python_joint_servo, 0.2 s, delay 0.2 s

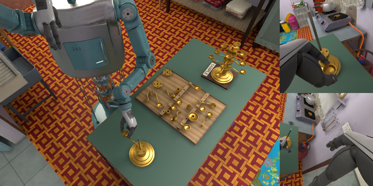R joints 148 20 -80 107 -68 100 -89, 287 -30 1455, 0 0 -100, 100 0 0, 96, tips 15 -12 123, 21 106 124, 4 106 125. L joints 16 15 -33 104 -11 -72 88, 506 133 957, 33 -37 -86, -76 -64 -2, 17, tips 15 -22 124, 15 -65 126, 7 -45 63. Torso joints 445. Base. Camera 909 209 1939, -54 3 -84, 15 99 -7
right.servo_j([2.577, 0.351, -1.394, 1.872, -1.195, 1.745, -1.561])
right.gripper.move(0.096)
right.move_thumb(0.015, -0.012, 0.123)
right.move_index(0.021, 0.106, 0.124)
right.move_middle(0.004, 0.106, 0.125)
left.servo_j([0.279, 0.270, -0.583, 1.818, -0.200, -1.250, 1.536])
left.gripper.move(0.017)
left.move_thumb(0.015, -0.022, 0.124)
left.move_index(0.015, -0.065, 0.126)
left.move_middle(0.007, -0.045, 0.063)
torso.move(0.445)
base.move(0.000, 0.000, 0.000)

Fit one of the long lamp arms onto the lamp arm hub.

left.servo_j([0.271, 0.266, -0.585, 1.790, -0.212, -1.220, 1.546])
left.gripper.move(0.002)
left.move_thumb(0.016, -0.043, 0.119)
left.move_index(0.018, -0.046, 0.120)
left.move_middle(0.007, -0.045, 0.062)
